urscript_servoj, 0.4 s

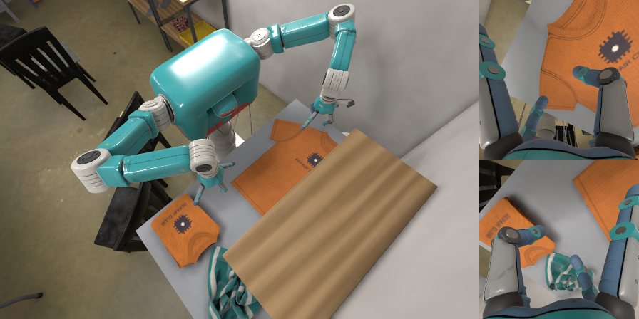R joints 117 78 -86 113 118 -92 51, 401 -266 214, 0 -1 -100, 99 14 0, 50, tips 0 -32 123, 92 0 112, 0 31 123, -92 0 112. L joints 102 70 -82 110 -72 86 54, 441 247 135, 0 0 -100, 99 -11 0, 50, tips 0 32 123, 95 0 109, 0 -32 123, -95 0 109. Torso joints 323. Base. Camera 680 -334 949, -36 23 -90, 65 75 -7
servoj([2.0336, 1.3584, -1.5077, 1.9768, 2.0667, -1.6108, 0.8834]) # right
rq_move(154) # right
set_thumb([0.000, -0.032, 0.123]) # right
set_index([0.092, 0.000, 0.112]) # right
set_middle([0.000, 0.031, 0.123]) # right
set_ring([-0.092, 0.000, 0.112]) # right
servoj([1.7757, 1.2293, -1.4268, 1.9256, -1.2648, 1.5084, 0.9439]) # left
rq_move(153) # left
set_thumb([0.000, 0.032, 0.123]) # left
set_index([0.095, 0.000, 0.109]) # left
set_middle([0.000, -0.032, 0.123]) # left
set_ring([-0.095, 0.000, 0.109]) # left
set_torso([0.323])
set_base([0.000, 0.000, 0.0000])

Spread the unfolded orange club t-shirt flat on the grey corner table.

servoj([2.0636, 1.3546, -1.5518, 1.9763, 2.0742, -1.5908, 1.0051]) # right
set_index([0.094, 0.000, 0.110]) # right
set_middle([0.000, 0.032, 0.123]) # right
set_ring([-0.094, 0.000, 0.110]) # right
servoj([1.7628, 1.2755, -1.4378, 1.9428, -1.2713, 1.4997, 1.0318]) # left
set_index([0.097, 0.000, 0.108]) # left
set_ring([-0.097, 0.000, 0.108]) # left
set_base([0.000, 0.000, -0.0001])
